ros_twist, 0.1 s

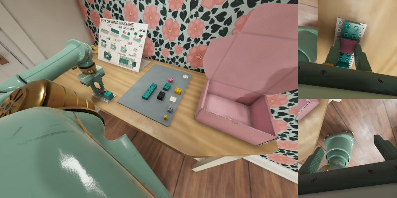R 456 -228 229, 0 0 -100, 0 -100 0, 110. L 219 543 40, 0 0 -100, 94 34 0, 31. Base. Head 49 49. Camera 159 58 423, 43 50 -75, 75 -66 0

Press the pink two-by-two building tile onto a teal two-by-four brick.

right_twist: {linear: {x: 0.000, y: 0.000, z: 0.000}, angular: {x: 0.00, y: 0.00, z: 0.00}}
right_gripper: {position: 0.110}
left_twist: {linear: {x: 0.000, y: -0.001, z: -0.008}, angular: {x: 0.00, y: 0.00, z: 0.00}}
left_gripper: {position: 0.020}
cmd_vel: {linear: {x: 0.000, y: 0.000}, angular: {z: 0.00}}
head: {pan: 0.00, tilt: 0.00}
